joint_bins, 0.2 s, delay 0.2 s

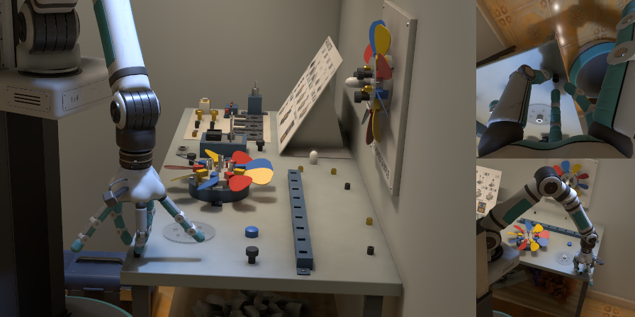R joints 34 40 108 0 32 -166, 477 -281 32, 0 0 -100, -67 74 0, 29, tips 0 -22 147, 113 -36 129, 14 19 147, -13 18 147, -111 -36 131. Torso joints 633. Camera 1183 -1358 614, -40 86 -31, 90 43 3

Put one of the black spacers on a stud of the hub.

128 130 127 128 127 128 21 128 131 128 128 128 128 127 126 128 130 126 128 128 128 128 128
